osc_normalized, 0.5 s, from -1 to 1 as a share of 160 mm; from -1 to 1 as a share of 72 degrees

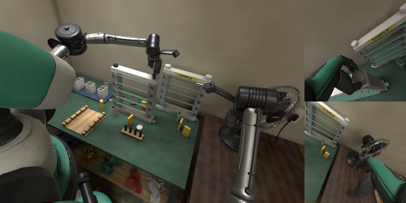R 599 -174 361, 1 -2 -100, 96 27 1, 66, tips 15 6 125, 23 87 126, 6 87 126, -10 40 66, -21 39 60. L 617 282 345, -2 3 -100, -74 -67 -1, 32, tips 15 -22 124, 24 -68 125, 6 -68 125, -10 -43 56, -22 -42 51. Base. Camera 159 -280 721, 50 61 -62, 82 -57 10

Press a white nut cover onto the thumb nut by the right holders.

[0.000, 0.000, 0.000, 0.000, 0.000, 0.000, -0.36, 0.000, 0.000, 0.000, 0.000, 0.000, 0.000, 0.000, 0.000, 0.000, 0.000, 0.000, 0.000, 0.000, 0.000, 0.000, 0.000, 0.000, 0.000, 0.000, 0.000, 0.000, 0.12, 0.001, 0.087, 0.008, 0.001, -0.069, 0.008, 0.000, -0.061, 0.008, 0.001, 0.008, 0.007, 0.000, 0.000, 0.000, 0.000, 0.000, 0.000]
